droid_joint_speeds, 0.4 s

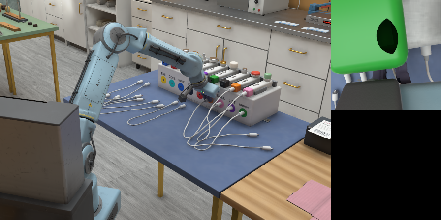R joints 0 41 -47 91 43 40 -47, 620 -321 57, 44 -28 -85, -54 -84 0, 12. Torso joints 343. Camera -834 -489 706, 88 20 -44, 24 -97 2

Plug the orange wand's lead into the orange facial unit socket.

[0.00, 0.00, 0.00, 0.00, 0.00, 0.00, 0.00, 0.62, 0.000]
